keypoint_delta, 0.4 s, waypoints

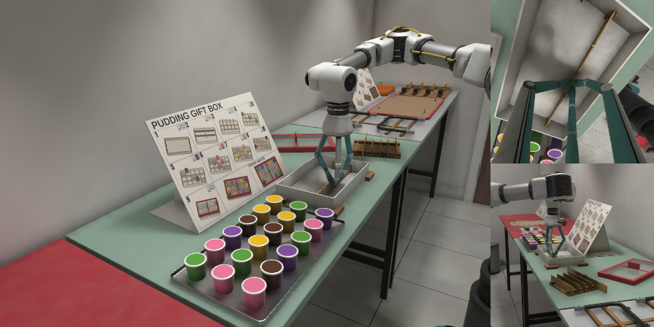R 248 451 982, 1 100 -1, 81 -1 -59, 2, tips 0 -10 198, 3 2 199, -7 4 199. Base. Camera 482, -1 37 93, 100 4 0

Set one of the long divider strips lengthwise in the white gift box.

R501491500488501508510501491t500492501i512506500m493504500
